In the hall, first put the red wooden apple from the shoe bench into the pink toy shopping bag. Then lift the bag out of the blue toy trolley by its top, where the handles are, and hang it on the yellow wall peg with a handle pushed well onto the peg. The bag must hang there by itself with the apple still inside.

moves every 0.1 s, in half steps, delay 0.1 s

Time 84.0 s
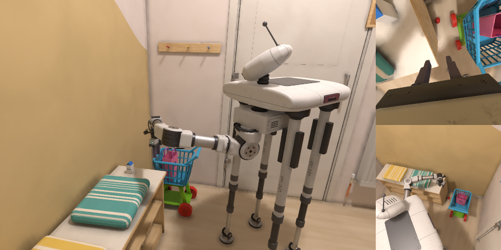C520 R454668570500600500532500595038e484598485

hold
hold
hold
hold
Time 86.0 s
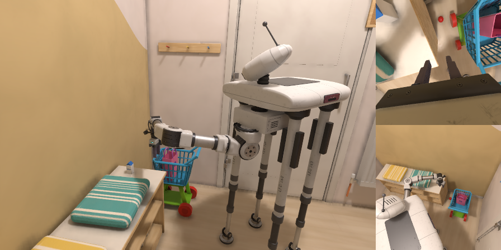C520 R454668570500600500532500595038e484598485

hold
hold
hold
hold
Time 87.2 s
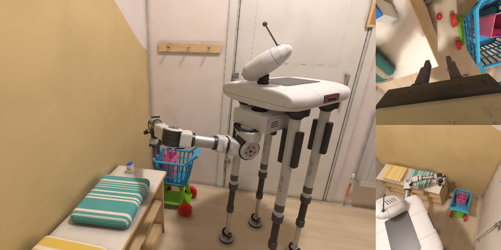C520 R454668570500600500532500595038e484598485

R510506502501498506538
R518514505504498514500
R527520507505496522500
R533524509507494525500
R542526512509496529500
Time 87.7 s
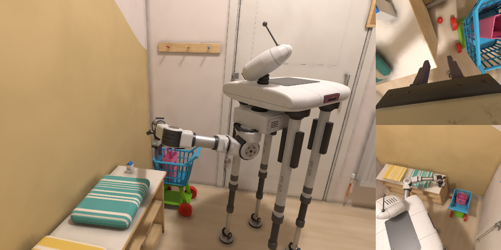C520 R457671571492600502531501595050e485597483

R544528511509496531500
R545528513509494531500
R545528513508494532500
R545528513508494532500
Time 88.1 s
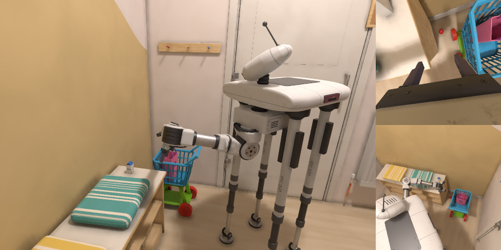C520 R466676573471595507527501596076e485594482

R544528511509494531500
R542526510509494529500
R539522509508494527500
R529516507505496522500
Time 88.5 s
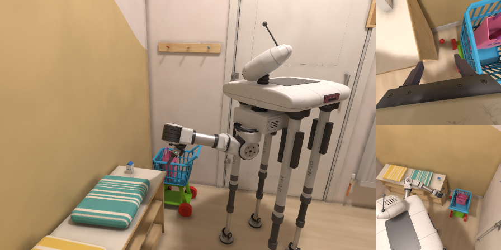C520 R476682575450586511523500597076e484595488

R521512504505496515500
R512508503501498508500
R505504502500500504500
hold
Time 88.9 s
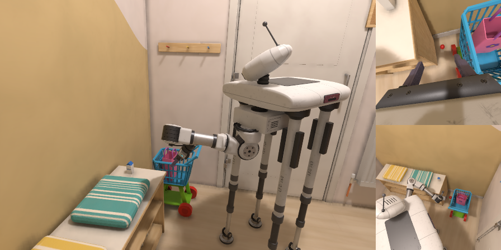C520 R481685576440579513520500598076e483598494

R500500500
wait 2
R500502500
R500510500e499510498
R500520500e499522498
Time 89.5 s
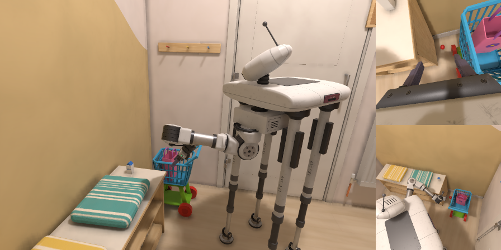C520 R481685576440579513521500598076e483598494

R500532500e499532498
R498540501e500538500
R500552500e501548502
R500554500e500552500
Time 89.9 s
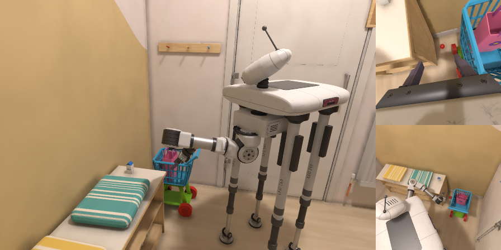C520 R481690576440579513521500598076e483604494

R500550500e500550500
R499548498e500548500
R499544498e500544500
R500540500e500540500
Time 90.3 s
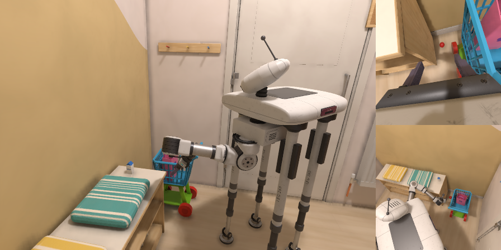C520 R481702577440579513521500598076e483615495

R500542500e500542500
R500542500e500542500
R500540500e500540500
R500538500e500538500
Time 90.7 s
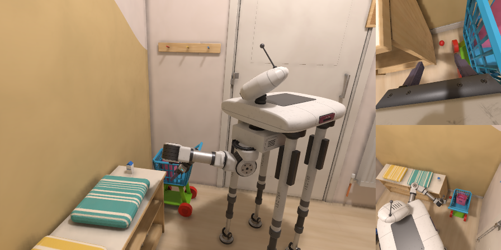C520 R481711576440579513521500598076e483624495

R500538500e500538500
R502538499e500538500
R500536500e500538500
R500536500e500536500
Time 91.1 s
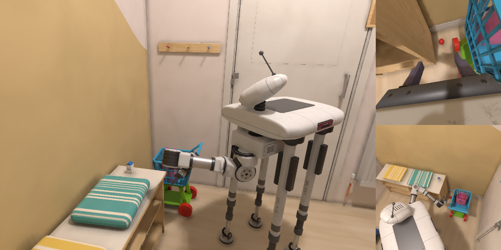C520 R480717576440579513521500598076e483631495

R500534500e500534500
R500536500e500536500
R500536500e500536500
R500536500e500536500
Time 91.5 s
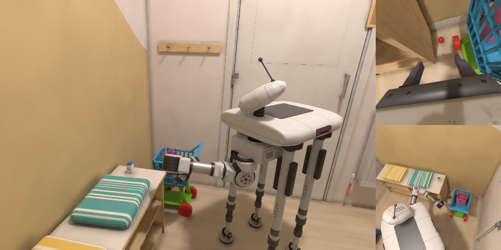C520 R481725576440579513521500598076e483639495

R500534500e500534500
R500534500e500534500
R500534500e500534500
R500528500e502530499
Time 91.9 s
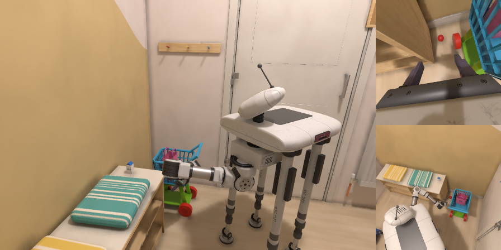C520 R481733576440579513521500598076e483646495

R500518500e503522497
Re502510499
hold
hold
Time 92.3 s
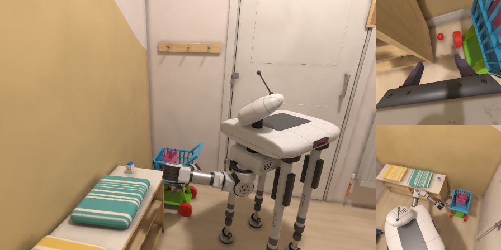C520 R481737576440579513521500598076e483651494

hold
hold
R500498500
R500486500e500488500
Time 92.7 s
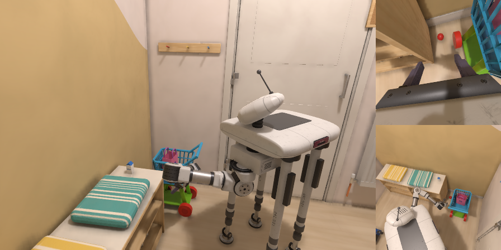C520 R481737576440579512521500598076e483650494

R500470500e500470500
R500458500e500458500
R500460500e500458500
R500468500e500466500
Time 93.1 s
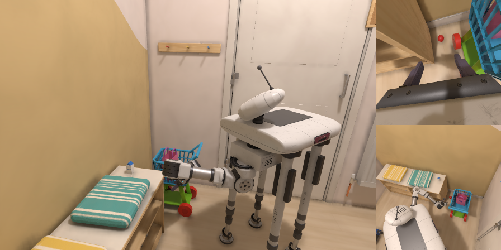C520 R481731576440579513521500598076e483645494

R500484500e499482498
Re499496498
hold
hold
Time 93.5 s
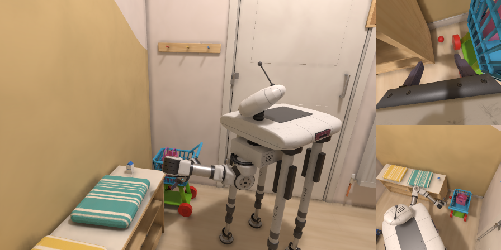C520 R481727576440579513521500598076e483641494

hold
R498522501
R497548503
R496576506e494550520
R494590507501500502500e495560528
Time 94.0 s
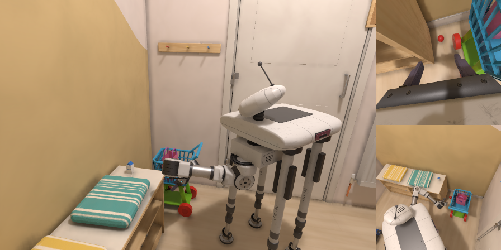C520 R480734577440579513521500598076e483644495

R493606508e495572528
R493612508501500502500
R493616508501500502500e503578527
R493614508e509578529
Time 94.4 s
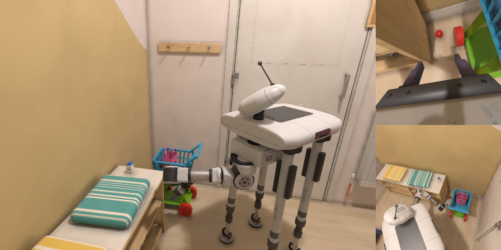C520 R479755578439578512521500598076e482658501

R489614509501500502500e512578527
R487614510501500502500e517578528
R476608511e518570525
R464598512501500502500e520562524
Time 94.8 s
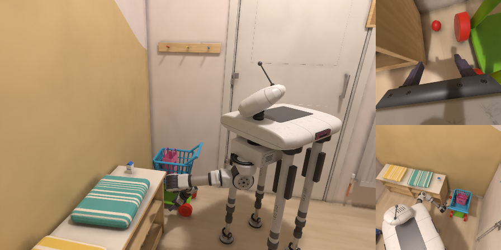C520 R476779580438577513520500598076e484674507

R447586515e519552522
R436572518e519544522
R423560519e518536520
R417550520502502499500e517530523
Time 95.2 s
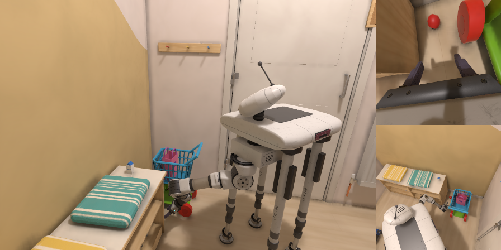C520 R465796584437577513520500598076e489686512

R419540519
R427532518
R443522515
R458516510
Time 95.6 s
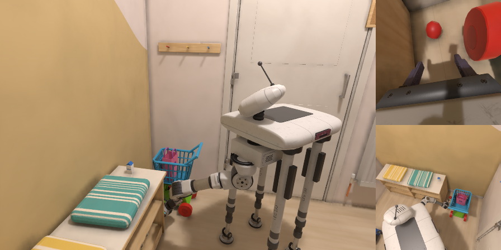C520 R449805587437577514521500598076e492692517

R476510506
R488504503
hold
hold
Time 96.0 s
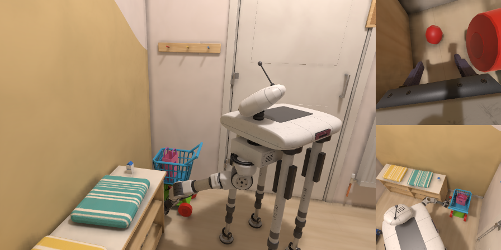C520 R445806589437577514521499598076e494695520

R500500500
hold
R504500498
R522490495
R542480490
R563470485e479470479
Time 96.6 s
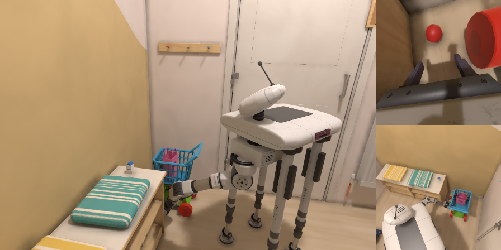C520 R448805588437577514521499598076e494694519

R577464481499500503500
R587452479
R590442477
R581424479499498498500e479454472
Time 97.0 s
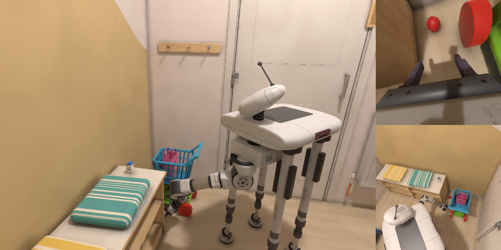C520 R464797584437576514521500598076e490688513

R568412480498498496500e478442475
R550400484498498496500e479434477
R536394488498500496500e480428474
R523388492498500496500e482422475
